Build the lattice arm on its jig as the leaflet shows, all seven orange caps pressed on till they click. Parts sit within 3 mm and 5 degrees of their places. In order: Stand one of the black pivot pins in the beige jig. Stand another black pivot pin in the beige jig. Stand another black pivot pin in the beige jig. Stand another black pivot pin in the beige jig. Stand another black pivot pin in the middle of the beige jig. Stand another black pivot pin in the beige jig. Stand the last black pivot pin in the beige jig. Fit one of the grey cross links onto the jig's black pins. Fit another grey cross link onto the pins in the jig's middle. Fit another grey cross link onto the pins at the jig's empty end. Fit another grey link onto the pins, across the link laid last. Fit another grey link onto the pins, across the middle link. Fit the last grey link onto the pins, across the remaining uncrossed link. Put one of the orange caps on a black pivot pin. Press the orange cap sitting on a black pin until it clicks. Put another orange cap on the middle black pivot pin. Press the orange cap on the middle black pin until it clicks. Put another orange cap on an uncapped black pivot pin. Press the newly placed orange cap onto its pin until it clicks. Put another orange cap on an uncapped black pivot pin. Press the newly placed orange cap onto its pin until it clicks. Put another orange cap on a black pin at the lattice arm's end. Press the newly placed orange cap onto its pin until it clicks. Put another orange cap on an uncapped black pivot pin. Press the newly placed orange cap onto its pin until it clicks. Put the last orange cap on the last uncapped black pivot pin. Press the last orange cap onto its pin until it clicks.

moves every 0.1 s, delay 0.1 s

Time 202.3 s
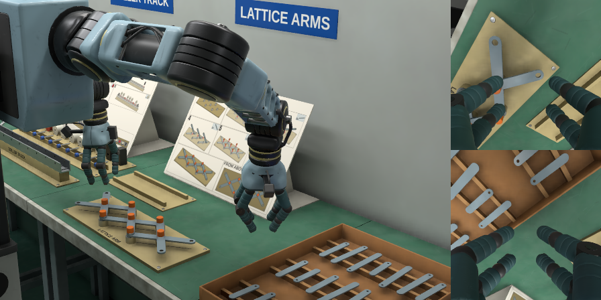C519 R516631536499599514400500494024t518480631i519520631m481520631r481480631e491540466 L421640630509600498520501598049t519533631i519467631m481467631r481532631e357560673

L473488555500500498500
L473488555
L473487555500500499500
L473487554500500498500
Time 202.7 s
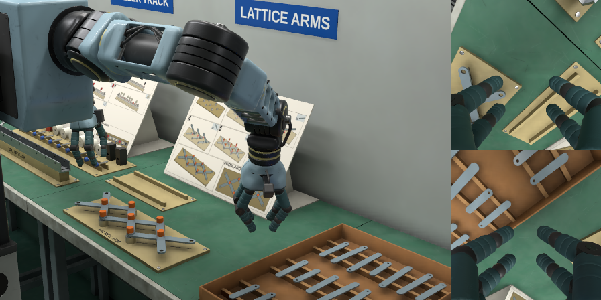C519 R516631536499599514400500494024t518480631i519520631m481520631r481480631e491540466 L412636647511599497520501598049t519533631i519467631m481467631r481533631e340553669

L473488552
L477490545
L482492535501500499500
L490495521
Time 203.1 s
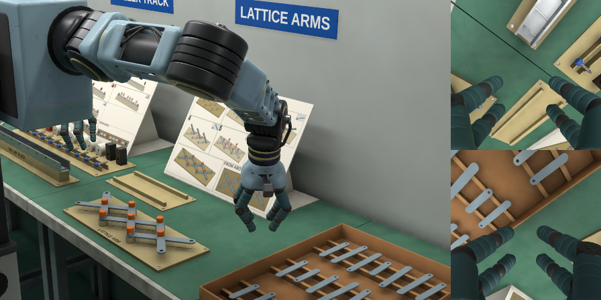C519 R516631536499599514400500494024t518480631i519520631m481520631r481480631e491540466 L402632665513599497520500598049t519533631i519467631m481467631r481533631e326547661

L495498509
hold
hold
hold
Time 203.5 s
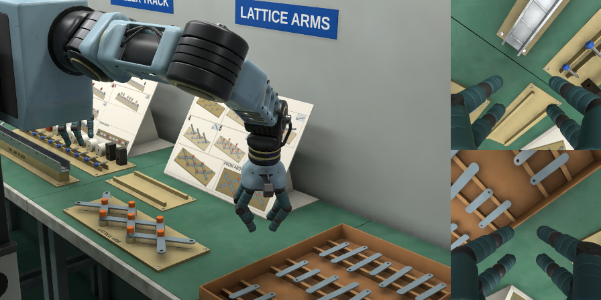C519 R516631536499599514400500494024t518480631i519520631m481520631r481480631e491540466 L401631668514599498520500598049t519533631i519467631m481467631r481533631e324546659

hold
hold
hold
hold
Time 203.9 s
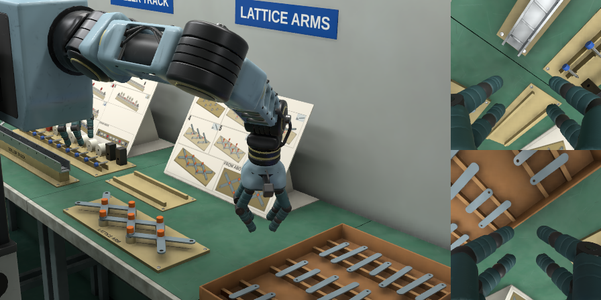C519 R516631536499599514400500494024t518480631i519520631m481520631r481480631e491540466 L400631668514599498520500598049t519533631i519467631m481467631r481533631e324546659

hold
hold
hold
hold
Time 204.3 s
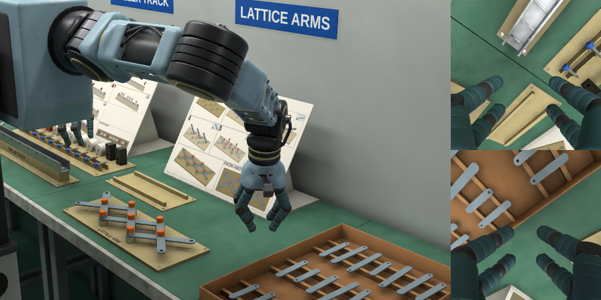C519 R516631536499599514400500494024t518480631i519520631m481520631r481480631e491540466 L400631668514599498520500598049t519533631i519467631m481467631r481533631e324546659

done
